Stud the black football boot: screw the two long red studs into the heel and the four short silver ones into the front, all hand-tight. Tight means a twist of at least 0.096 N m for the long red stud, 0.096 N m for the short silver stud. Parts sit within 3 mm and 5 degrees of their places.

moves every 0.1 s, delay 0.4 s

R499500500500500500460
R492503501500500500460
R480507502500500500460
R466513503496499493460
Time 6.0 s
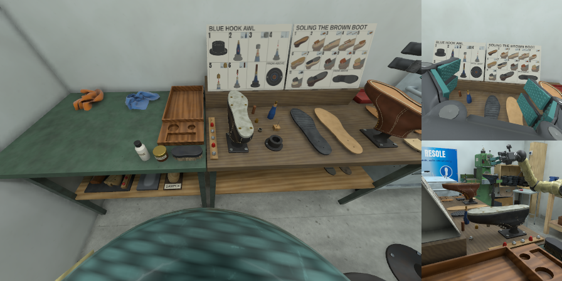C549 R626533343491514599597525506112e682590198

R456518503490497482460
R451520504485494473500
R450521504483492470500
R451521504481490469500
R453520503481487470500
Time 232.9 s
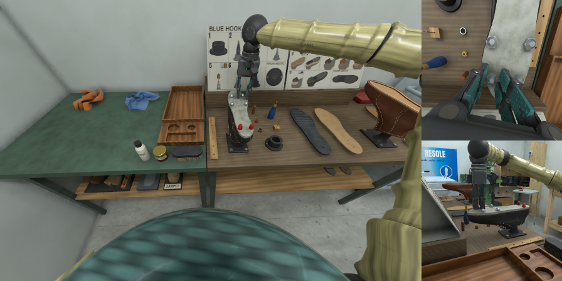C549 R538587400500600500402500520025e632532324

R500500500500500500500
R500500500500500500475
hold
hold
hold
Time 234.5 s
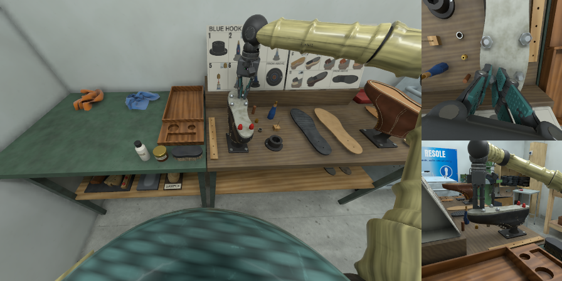C549 R538587400500600500409500541013e631530324

R500500500500552499500e494486496
R500500500500553500500
R500500500500552500500
R500500500500552499500
R500500500500552499500
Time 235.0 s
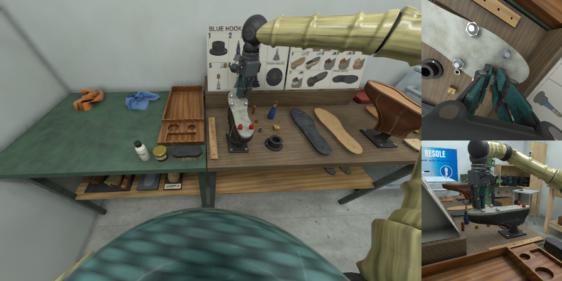C549 R538587400500600500485500599013e629521321

R500500500499552500500
R500500500499552500500
R499500500500553499500
R499500499500554499500
R499500499500554499500
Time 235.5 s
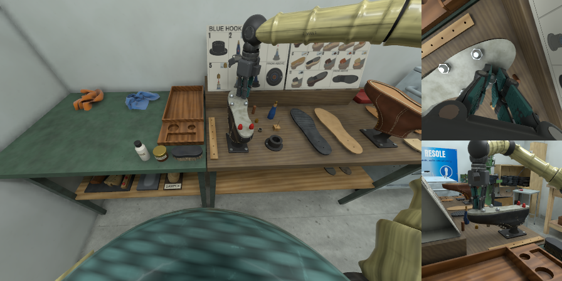C549 R538587400500600500568500573013e625512318

R500500499499554499500
R500500499499555499500
R499500500500555499500
R499500500500555499500
R499500500499555499500
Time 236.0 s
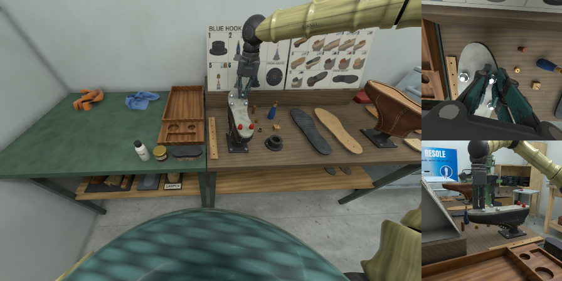C549 R537587400500600501596501471013e618501314

R500500500499551499500
R500500500500542499500
R500500500500530499514
R500500500500515500512
R500499500500505500500
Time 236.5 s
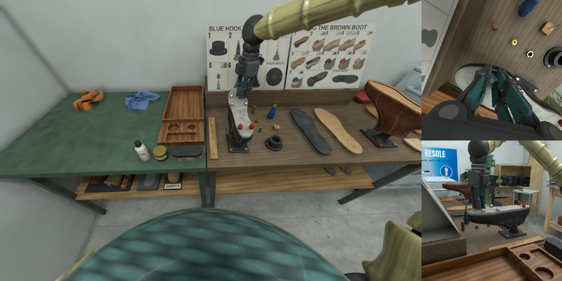C549 R537587400500600500522500402013e606488310

hold
R499499500500492499500
R499500500500471500500
R500500500500453500500
R501501500500447500500
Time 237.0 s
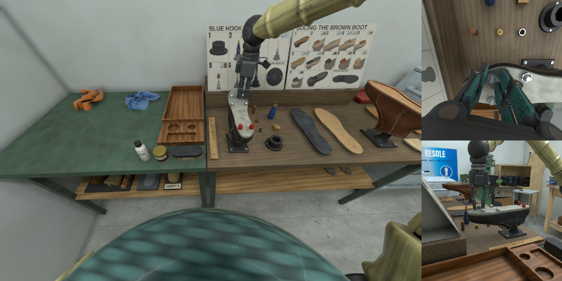C549 R537587400500600500475500403025e599482307

R499500500500446500500
R499500500500445500500
R500500500500445501500
R500501500500445501500
R500500500500445500500
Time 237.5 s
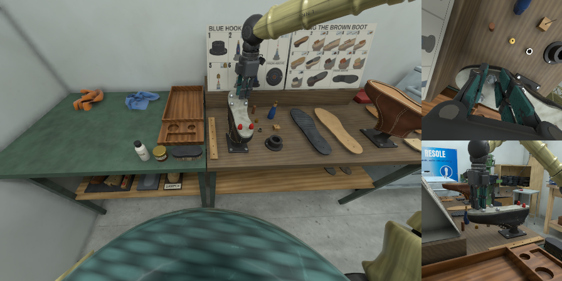C549 R537587400500600500534500406025e608490310

R499500499500446500500
R500500500500446500500
R500501500500447500500
R499500500500448500500
R499500500500448500500
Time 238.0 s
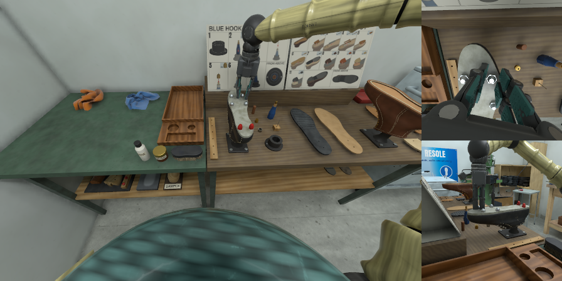C549 R537587400500600500599500483025e619503315

R500500500500447500500
R500500500499448500500
R500500500500448500500
R499500499500448500500
R500500499500448500500
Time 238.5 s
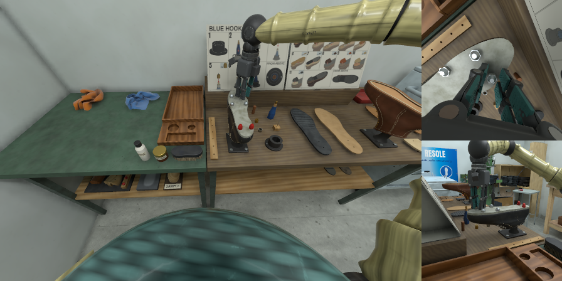C549 R537587400500600501566499575025e625514319

R500500500499448500500
R500500500500448500500
R499500500500448500500
R499500500500448500500
R499500500500448500500
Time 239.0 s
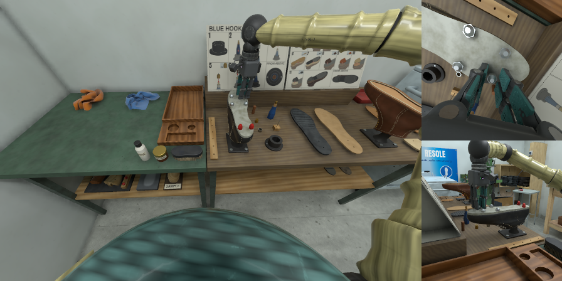C549 R538587400500600500473500596025e629523321

R500500500500448500500
R500500500500452500500e503516505
R500500500500461500500
R499501500500475500500
R499500499500489500500
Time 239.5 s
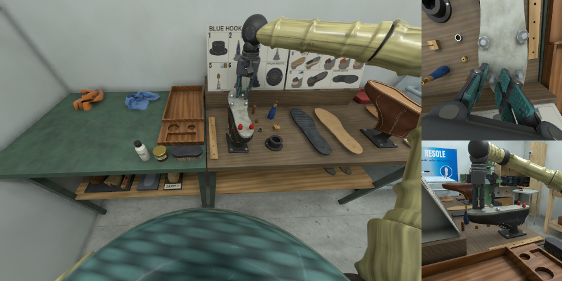C549 R538587400500600500405500530025e631530324

hold
R500500500
R500500500500500500475
hold
hold
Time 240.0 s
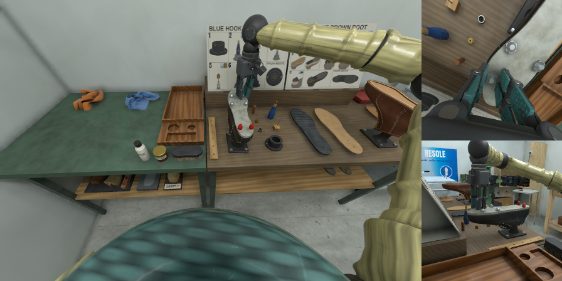C549 R538587400500600500405500470025e633535325

hold
hold
hold
hold
hold
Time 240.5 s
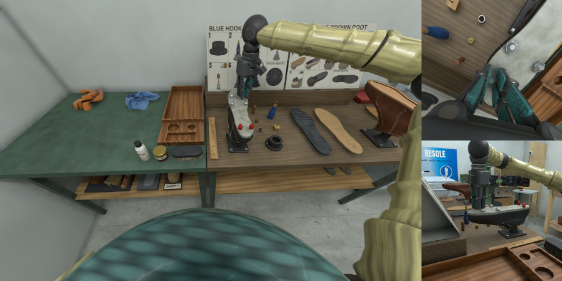C549 R538587400500600500405500470013e633536325

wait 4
R499500499500522499500
R499500499500544499500
R499500499500551500500
R499500499500551500500
R499500499499552500500
R499500499499552500500
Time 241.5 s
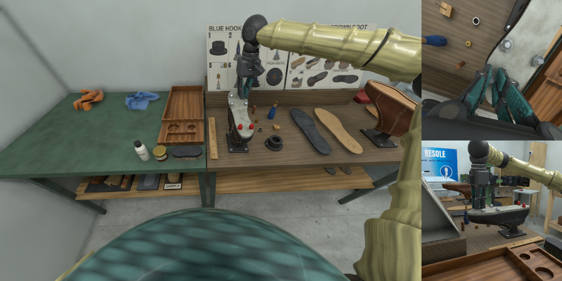C549 R538587400500600500400500492013e632534325

R499500499500552499500e496488497
R499500499500552499500
R499500499500551500500
R499500499500551500500
R499500499499552500500
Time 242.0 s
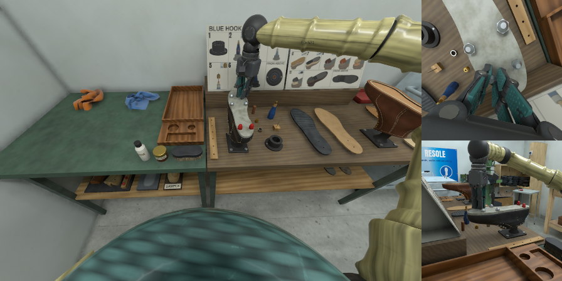C549 R538587400500600500438500578013e630527323

R499500499500552500500
R499500499500552500500
R499500499499553500500
R499500499500553500500
R499500499500554500500
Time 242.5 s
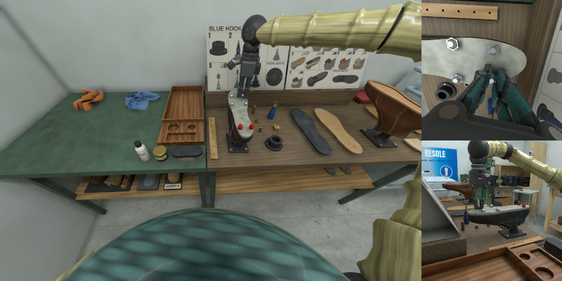C549 R538587400500600500530500595013e628519320

R499500499499554500500
R499500499499554500500
R499500499500554499500
R499500499500554499500
R499500499499554500500
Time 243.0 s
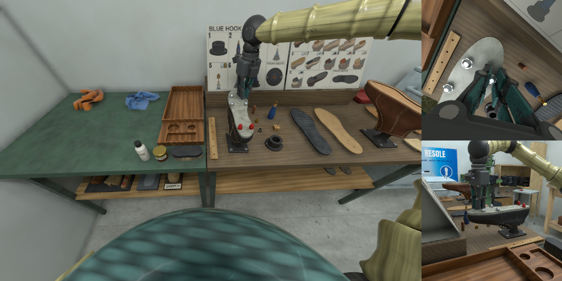C549 R537587400500600500597500525013e623509317

R499500499499554500500
R499500499500555499500
R499500499500555499500e478479492
R499500499499548500500
R499500499499534500500
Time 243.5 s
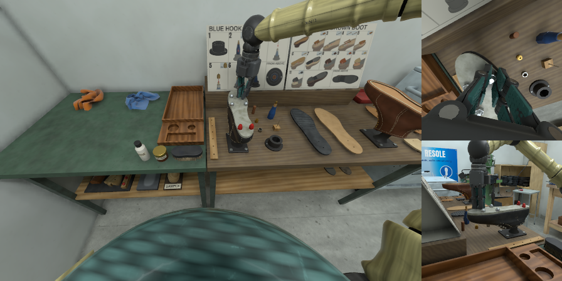C549 R537587400499600500572501430013e615497313

R499500499500521499500
R499500499500511499500
hold
hold
R499500499500501500514
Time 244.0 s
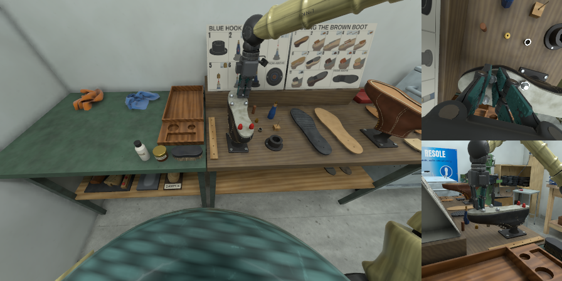C549 R537587400499600500502500400013e605487309

R499500499500501500511
hold
hold
hold
R500499500
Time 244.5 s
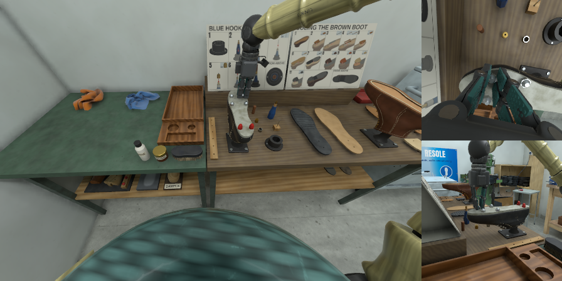C549 R537587400501600500494500400022e603486309

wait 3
R500490499
R500479498500500500535
R500468494503500501500
R500463490507500501500
R501460485510500501500
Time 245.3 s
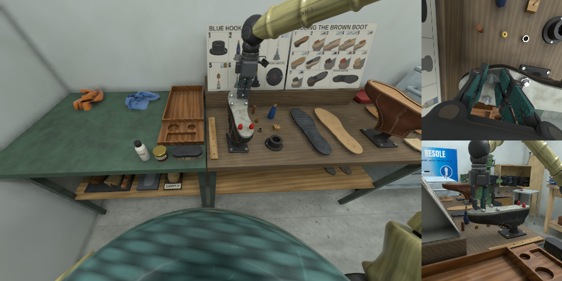C549 R537587400500600500493500400025e603486308

R501461481512500501500
R502467479513500501500
R502473479513500502500
R501479484512500502500
R501485488510500501500
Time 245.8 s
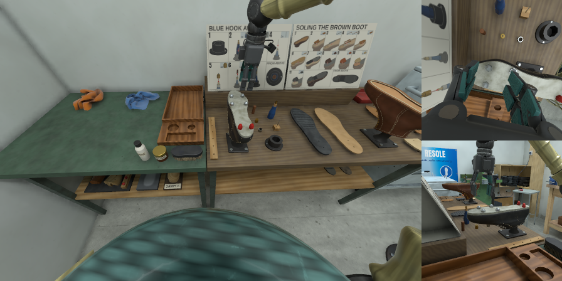C549 R538570396499600510493510401060e607478297

R500493494
R500498498501500500500
R500501501
hold
hold
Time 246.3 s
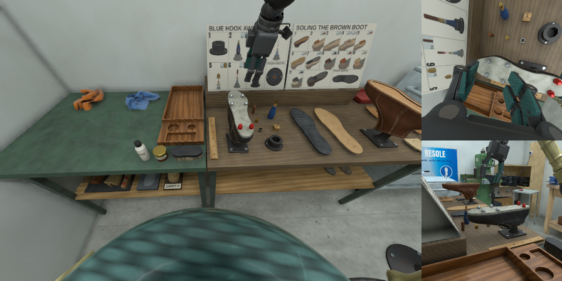C549 R539556386496594533492532406060e613469276

hold
hold
hold
hold
hold
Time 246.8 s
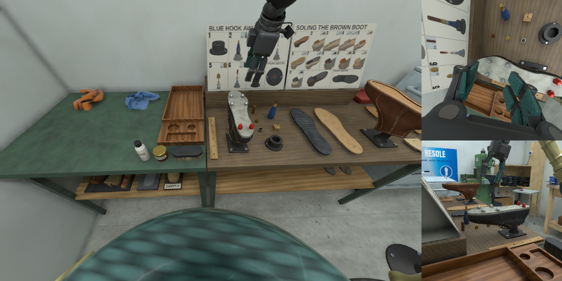C549 R539555386496594534492533406060e613469275

hold
hold
hold
hold
hold
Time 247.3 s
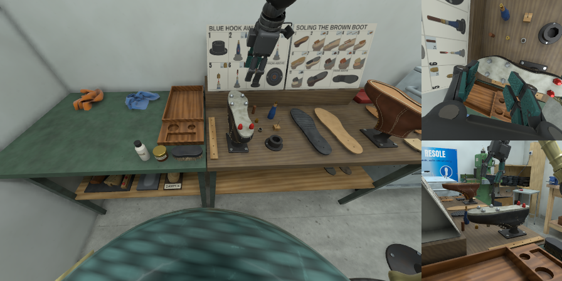C549 R539556386496594534492533406060e613469275

hold
hold
hold
hold
hold
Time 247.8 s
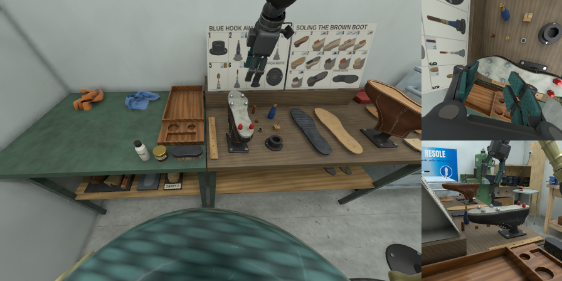C549 R539556386496594534492533406060e613469275

done
